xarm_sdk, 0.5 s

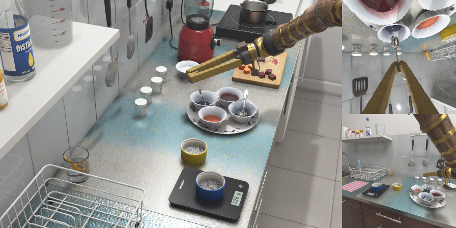R 1017 174 1013, 25 90 -35, -96 26 0, 4. Camera -357 951 1951, 73 -37 -58, -44 -90 2
arm.set_servo_cartesian([1017.3, 173.7, 1012.7, -179.9, 69.5, -105.2])
arm.set_gripper_position(24)

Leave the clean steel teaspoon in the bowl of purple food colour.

arm.set_servo_cartesian([1022.0, 190.8, 985.7, -180.4, 54.8, -105.2])
arm.set_gripper_position(0)
